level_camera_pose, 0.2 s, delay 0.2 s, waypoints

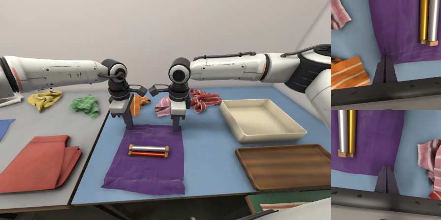R 43 407 338, 0 100 0, 4 0 100, 1. L -158 414 353, 0 100 0, -4 0 -100, 2. Base. Head -15 42. Camera 427, 0 67 74, 100 0 0
R511602334500600500504500600001 L461603338500600500496500400002 B500500500 E500500

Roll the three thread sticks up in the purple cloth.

R511602333500600500504500600027 L460604338500600500496500400004 E496500
